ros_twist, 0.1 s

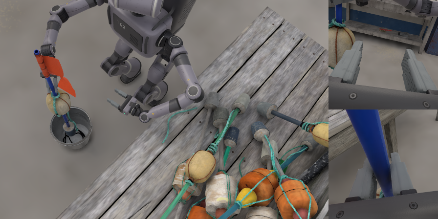R 656 -39 887, 58 74 -35, 79 -62 0, 25. L 449 188 849, 17 -98 3, -98 -17 0, 60. Camera 950 760 2450, -36 -18 -91, -66 74 11

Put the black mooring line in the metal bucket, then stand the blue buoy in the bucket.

right_twist: {linear: {x: -0.002, y: 0.002, z: -0.204}, angular: {x: 0.00, y: 0.00, z: 0.00}}
right_gripper: {position: 0.000}
left_twist: {linear: {x: 0.000, y: 0.000, z: 0.000}, angular: {x: 0.00, y: 0.00, z: 0.00}}
left_gripper: {position: 0.060}
